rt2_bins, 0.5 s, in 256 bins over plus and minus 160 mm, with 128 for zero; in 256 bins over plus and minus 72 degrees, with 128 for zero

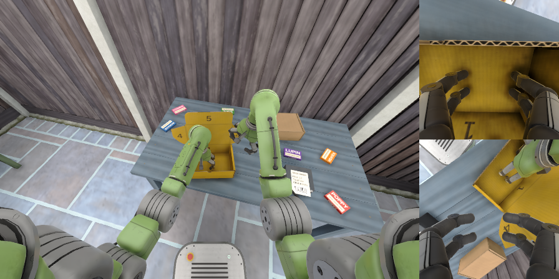R 515 -143 998, 17 8 -98, 68 71 17, 44, tips 19 -30 131, 18 30 131, -18 30 130, -18 -30 131. L 521 39 797, 2 0 -100, -1 100 0, 75, tips 18 46 146, 18 -45 146, -18 -45 146, -18 47 146. Base. Head 0 52. Camera 102 0 1551, 62 0 -79, 0 -100 0

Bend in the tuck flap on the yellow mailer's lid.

0 165 148 193 161 148 77 166 128 128 128 128 128 128 128 128 128 128 128 128 129 128 128 128 128 128 102 128 128 128 128 127 129 128 128 128 128 127 128 128 128 128 128 128
